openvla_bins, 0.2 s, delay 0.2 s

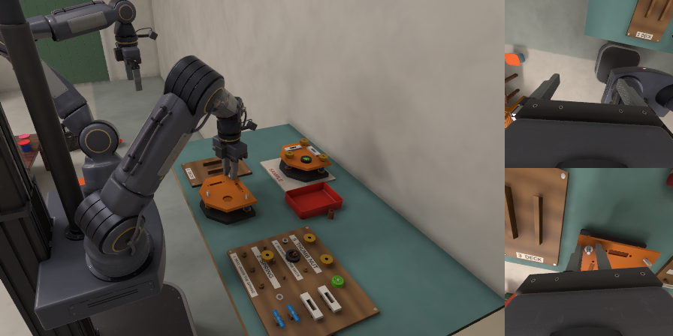R -71 18 1082, -2 84 54, 70 39 -59, 25. L -405 -297 1165, -2 84 54, 49 48 -73, 110. Base. Camera 663, 2 -84 -54

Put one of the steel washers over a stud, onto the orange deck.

128 126 127 128 128 128 70 128 128 128 128 128 128 255 128 128 128
